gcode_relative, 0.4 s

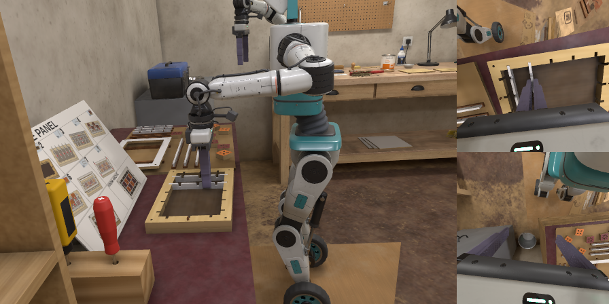R 309 -208 281, 0 0 -100, 0 100 0, 128. L 265 607 32, 0 0 -100, -20 98 0, 5. Base. Camera -19 1447 450, 23 -91 -35, -97 -23 -5

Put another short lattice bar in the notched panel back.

T2 G91 G1 X-0.4 Y0.1 Z1.0 A0.0 B0.0 C0.0 S20.4
